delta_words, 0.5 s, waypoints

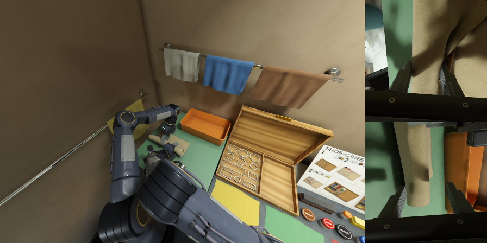R -45 651 406, 39 61 69, 31 -79 52, 65. L -121 676 482, -29 81 -50, 41 58 70, 44. Base. Head 15 45. Camera 735, 0 71 70, 100 0 0

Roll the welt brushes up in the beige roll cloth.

R left 10 near 1 tipaway 1 tipright 1 close 3 L right 1 up 2 tipnear 3 tipleft 2 close 2 B500500500 E501500
